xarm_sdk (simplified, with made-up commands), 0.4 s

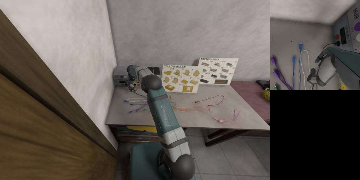R 600 211 92, -46 -45 -76, 52 56 -65, 13, tips 18 27 106, 17 67 108, 6 43 74. Base. Camera 19 176 757, 68 3 -74, 4 -100 0
arm.set_servo_cartesian([599.9, 211.0, 91.9, -139.7, -1.5, 136.0])
arm.set_gripper_position(113)
arm.move_thumb(17.7, 27.2, 106.2)
arm.move_index(17.3, 66.8, 107.6)
arm.move_middle(6.3, 43.3, 73.9)
base.move(0.0, 0.0, 0.0)

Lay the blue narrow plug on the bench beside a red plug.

arm.set_servo_cartesian([585.1, 217.0, 85.8, -137.2, -8.0, 167.6])
arm.set_gripper_position(114)
arm.move_thumb(17.6, 27.2, 106.1)
arm.move_index(17.3, 67.2, 107.7)
arm.move_middle(6.3, 43.3, 74.0)
base.move(0.1, 0.0, 0.0)
